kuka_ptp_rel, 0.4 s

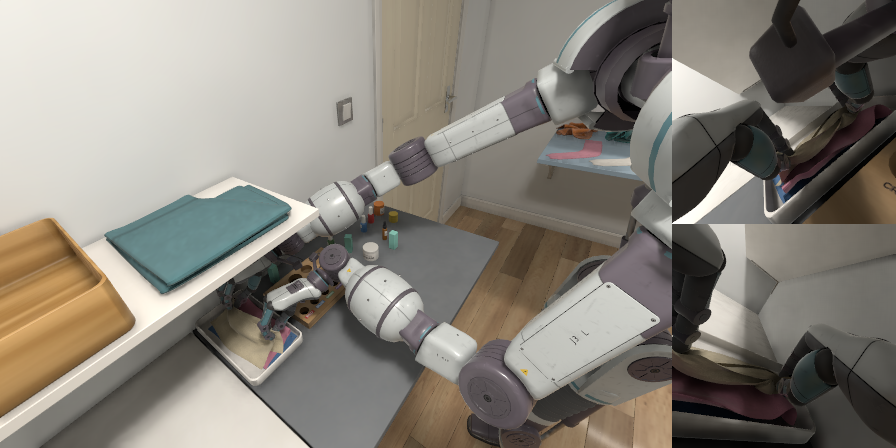R joints 65 13 -81 46 -33 12 93, 885 95 56, 34 39 -86, 57 64 51, 0, tips 21 50 152, 25 70 154, 6 67 154. L joints 29 7 -35 83 -50 -87 82, 728 159 58, 32 39 -86, -55 -66 -51, 0, tips 20 -51 152, 31 -65 156, 6 -66 152. Torso joints 562. Base. Camera 355 606 755, 28 -78 -57, -96 -27 -9

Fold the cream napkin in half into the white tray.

R: PTP_REL {A1 0.41, A2 0.73, A3 -0.76, A4 1.16, A5 0.09, A6 -0.49, A7 0.74}
R: GRIP(24.0)
R: SET_thumb({thumb_x -4.6, thumb_y -49.4, thumb_z 17.1})
R: SET_index({index_x -0.5, index_y 38.2, index_z 11.0})
R: SET_middle({middle_x -0.5, middle_y 28.1, middle_z 6.1})
L: PTP_REL {A1 -0.04, A2 -0.11, A3 -0.03, A4 0.55, A5 -0.09, A6 -0.40, A7 -0.41}
L: GRIP(23.3)
L: SET_thumb({thumb_x -4.8, thumb_y 51.7, thumb_z 16.5})
L: SET_index({index_x 2.2, index_y -46.6, index_z 13.8})
L: SET_middle({middle_x -0.1, middle_y -26.0, middle_z 5.5})
